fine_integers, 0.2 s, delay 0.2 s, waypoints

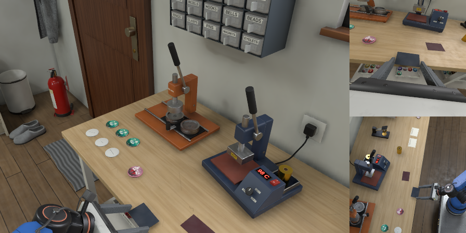R 686 99 17, 83 -4 -56, -5 -100 -1, 89. Camera 412 -406 779, 54 63 -56, 76 -65 0
68597,9913,1747,27537,-740,14716,8922

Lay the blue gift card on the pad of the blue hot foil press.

74751,9131,6388,27579,-814,14563,8575
